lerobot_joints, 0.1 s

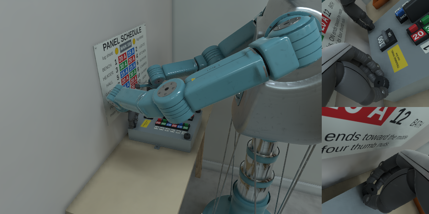R joints 49 -5 -52 51 -6 -95 103, 551 -102 73, 4 0 -100, 48 -88 2, 18, tips 14 29 124, 24 62 125, 6 62 125. L joints 61 21 -73 52 97 -51 -62, 550 110 73, 4 0 -100, -25 97 -1, 18, tips 15 -29 124, 24 -63 125, 7 -62 125. Torso joints 450. Base. Camera 137 806 631, 32 -80 -51, -94 -35 -3
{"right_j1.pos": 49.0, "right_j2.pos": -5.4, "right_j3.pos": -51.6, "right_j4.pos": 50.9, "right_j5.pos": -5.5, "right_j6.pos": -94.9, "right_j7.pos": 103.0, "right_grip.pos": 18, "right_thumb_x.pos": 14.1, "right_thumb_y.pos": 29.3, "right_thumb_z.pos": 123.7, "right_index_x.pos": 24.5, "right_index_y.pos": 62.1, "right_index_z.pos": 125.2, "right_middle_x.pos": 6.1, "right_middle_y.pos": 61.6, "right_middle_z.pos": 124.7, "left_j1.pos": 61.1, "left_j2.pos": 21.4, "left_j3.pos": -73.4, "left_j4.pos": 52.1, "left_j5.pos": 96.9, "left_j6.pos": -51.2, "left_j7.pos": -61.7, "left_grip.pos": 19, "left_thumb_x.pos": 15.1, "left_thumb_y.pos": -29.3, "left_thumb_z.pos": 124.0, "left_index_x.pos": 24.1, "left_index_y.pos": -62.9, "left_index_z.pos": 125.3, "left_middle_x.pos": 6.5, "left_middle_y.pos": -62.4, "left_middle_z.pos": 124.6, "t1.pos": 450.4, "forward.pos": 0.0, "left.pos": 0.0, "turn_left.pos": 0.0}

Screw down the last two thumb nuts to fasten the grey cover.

{"right_j1.pos": 49.1, "right_j2.pos": -4.9, "right_j3.pos": -52.4, "right_j4.pos": 51.6, "right_j5.pos": -4.7, "right_j6.pos": -95.0, "right_j7.pos": 103.0, "right_grip.pos": 3, "right_thumb_x.pos": 16.1, "right_thumb_y.pos": 36.8, "right_thumb_z.pos": 121.7, "right_index_x.pos": 23.5, "right_index_y.pos": 58.1, "right_index_z.pos": 123.7, "right_middle_x.pos": 6.1, "right_middle_y.pos": 58.1, "right_middle_z.pos": 123.2, "left_j1.pos": 61.1, "left_j2.pos": 21.5, "left_j3.pos": -73.6, "left_j4.pos": 52.5, "left_j5.pos": 96.7, "left_j6.pos": -51.0, "left_j7.pos": -61.1, "left_grip.pos": 4, "left_thumb_x.pos": 15.6, "left_thumb_y.pos": -34.3, "left_thumb_z.pos": 123.0, "left_index_x.pos": 23.6, "left_index_y.pos": -60.0, "left_index_z.pos": 124.3, "left_middle_x.pos": 6.5, "left_middle_y.pos": -60.9, "left_middle_z.pos": 124.1, "t1.pos": 450.4, "forward.pos": 0.1, "left.pos": -0.1, "turn_left.pos": 0.0}
